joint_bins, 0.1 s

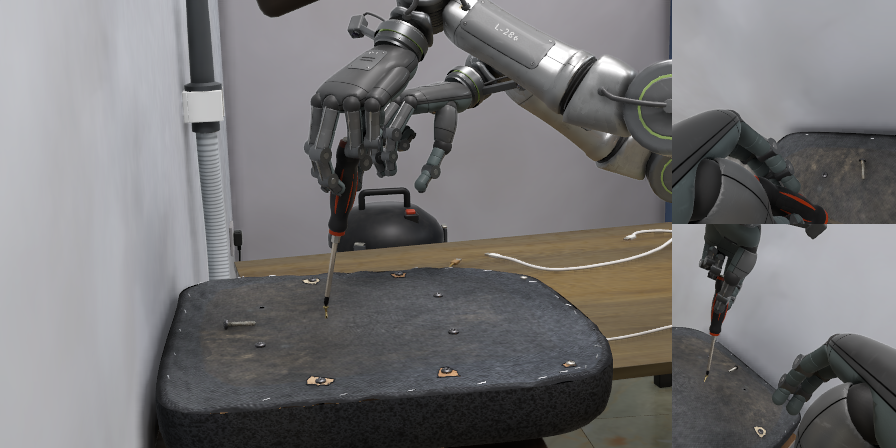R joints 48 12 81 48 -67 -18, 828 -83 374, 27 41 -87, 70 54 47, 44, tips 18 24 148, 28 86 149, 8 86 149, -12 48 79, -26 47 71. L joints 73 2 51 -27 -102 64, 877 173 418, 9 4 -99, -54 -84 -9, 19, tips 16 -36 147, 28 -71 148, 8 -75 149, -12 -50 67, -26 -50 60. Torso joints 480. Camera 677 1450 672, 16 -96 -23, -99 -15 -4

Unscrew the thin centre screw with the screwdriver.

128 128 128 128 128 128 99 128 128 128 128 128 128 128 128 128 128 128 128 128 128 128 135 127 113 128 127 143 8 128 128 128 128 128 128 128 128 128 128 128 128 128 128 128 128
